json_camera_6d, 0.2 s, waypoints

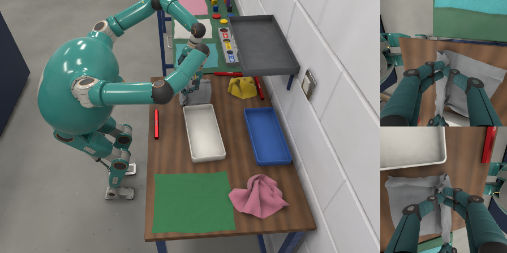R -17 -172 1474, -28 67 69, -95 -13 -27, 0, tips 0 -6 143, 12 7 145, -12 6 145. L -28 -305 1594, -29 66 69, 95 14 26, 0, tips 0 5 144, 12 -6 145, -12 -6 145. Base. Camera 1045, -1 -68 -74
{"right": {"position": [-0.017, -0.172, 1.474], "rotation": [0.087, 0.730, -0.678, -0.955, -0.133, -0.265], "gripper": 0.000, "thumb": [0.000, -0.006, 0.143], "index": [0.012, 0.007, 0.145], "middle": [-0.012, 0.006, 0.145]}, "left": {"position": [-0.028, -0.305, 1.594], "rotation": [-0.076, -0.738, 0.671, 0.955, 0.140, 0.262], "gripper": 0.000, "thumb": [0.000, 0.005, 0.144], "index": [0.012, -0.006, 0.145], "middle": [-0.012, -0.006, 0.145]}, "base": [0.000, 0.000, 0.000]}

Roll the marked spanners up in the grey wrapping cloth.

{"right": {"position": [-0.009, -0.169, 1.479], "rotation": [0.086, 0.731, -0.677, -0.956, -0.131, -0.264], "gripper": 0.001, "thumb": [0.000, -0.005, 0.143], "index": [0.012, 0.005, 0.145], "middle": [-0.012, 0.005, 0.145]}, "left": {"position": [-0.020, -0.301, 1.598], "rotation": [-0.075, -0.738, 0.671, 0.955, 0.139, 0.260], "gripper": 0.000, "thumb": [0.000, 0.004, 0.143], "index": [0.012, -0.007, 0.145], "middle": [-0.012, -0.003, 0.144]}, "base": [0.000, 0.000, 0.000]}
